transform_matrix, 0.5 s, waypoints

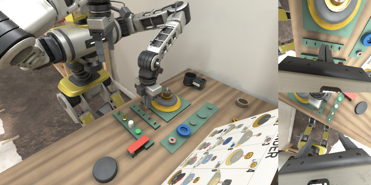R 229 -53 1072, 0 0 -100, 50 -87 0, 92. L 369 10 845, 0 0 -100, 97 -22 0, 2. Base. Camera 639 -371 1289, -50 60 -63, 78 63 -1
right matrix: 0.867 0.498 -0.002 0.229 0.498 -0.867 0.002 -0.053 -0.001 -0.003 -1.000 1.072; gripper: 0.092
left matrix: 0.223 0.975 0.003 0.369 0.975 -0.223 -0.001 0.010 0.000 0.003 -1.000 0.845; gripper: 0.002
base: 0.000 0.000 0.000

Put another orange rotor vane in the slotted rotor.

right matrix: 0.867 0.498 -0.002 0.229 0.498 -0.867 0.002 -0.052 -0.001 -0.003 -1.000 1.072
left matrix: 0.617 0.787 0.002 0.400 0.787 -0.617 -0.002 0.113 -0.001 0.003 -1.000 0.919; gripper: 0.000
